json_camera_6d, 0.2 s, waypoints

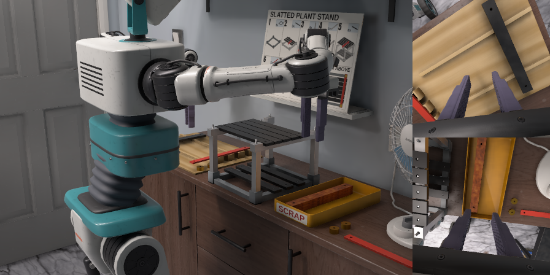R 295 -8 1512, 1 96 28, 57 22 -79, 42. L -64 -58 2150, 2 96 27, -24 -25 94, 44. Base. Camera 642, -2 -96 -27
{"right": {"position": [0.295, -0.008, 1.512], "rotation": [0.820, -0.168, 0.547, 0.572, 0.220, -0.790], "gripper": 0.042}, "left": {"position": [-0.064, -0.058, 2.150], "rotation": [-0.970, 0.080, -0.228, -0.242, -0.255, 0.936], "gripper": 0.044}, "base": [0.000, 0.000, 0.000]}

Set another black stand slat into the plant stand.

{"right": {"position": [0.295, -0.008, 1.512], "rotation": [0.820, -0.167, 0.547, 0.572, 0.219, -0.790], "gripper": 0.042}, "left": {"position": [-0.084, -0.050, 2.195], "rotation": [-0.910, 0.131, -0.393, -0.413, -0.240, 0.878], "gripper": 0.044}, "base": [0.000, 0.000, 0.000]}
